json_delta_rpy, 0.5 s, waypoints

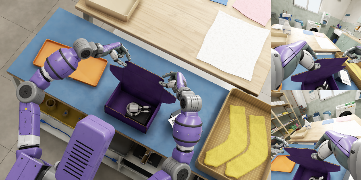R 704 -96 1080, 0 77 -64, 100 0 0, 9, tips 15 29 125, 15 64 126, 6 44 74, -10 40 66. L 704 91 1081, 0 -77 -64, -100 0 0, 10, tips 15 -29 125, 15 -65 126, 6 -44 74, -10 -40 66. Base. Camera -120 -275 2560, 43 16 -89, 47 -88 7

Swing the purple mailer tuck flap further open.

{"right": {"position": {"x": -0.3, "y": 5.8, "z": -4.9}, "rotation": {"roll": 0.1, "pitch": 0.0, "yaw": -0.1}, "grip": 0.05, "thumb": {"thumb_x": 0.0, "thumb_y": 4.5, "thumb_z": 0.0}, "index": {"index_x": 0.0, "index_y": -4.0, "index_z": 0.0}, "middle": {"middle_x": -0.1, "middle_y": -0.1, "middle_z": -0.8}, "ring": {"ring_x": 0.0, "ring_y": 0.1, "ring_z": 0.2}}, "left": {"position": {"x": 0.0, "y": -6.0, "z": -5.0}, "grip": 0.03, "thumb": {"thumb_x": 0.0, "thumb_y": -5.8, "thumb_z": 0.1}, "index": {"index_x": 0.4, "index_y": 5.1, "index_z": 0.0}, "middle": {"middle_x": -0.1, "middle_y": -0.4, "middle_z": 0.2}, "ring": {"ring_x": -0.4, "ring_y": 0.0, "ring_z": 0.0}}, "base": {"forward": 0.0, "left": 0.1, "turn_left": 0.0}}
